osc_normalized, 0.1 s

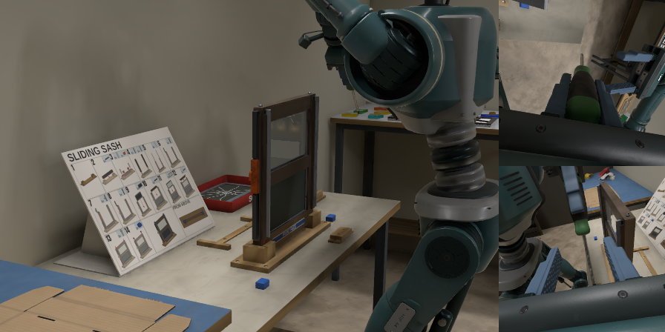R 275 -286 402, -2 98 -21, 100 2 -1, 56. L 275 -184 415, 1 -66 -75, 1 -75 66, 29. Base. Camera -308 1478 558, 45 -87 -21, -89 -46 0

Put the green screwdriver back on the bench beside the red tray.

[0.000, 0.000, 0.000, 0.000, 0.000, 0.000, -0.01, 0.000, 0.000, 0.000, 0.000, 0.000, 0.000, 0.99, 0.000, 0.000, 0.000]
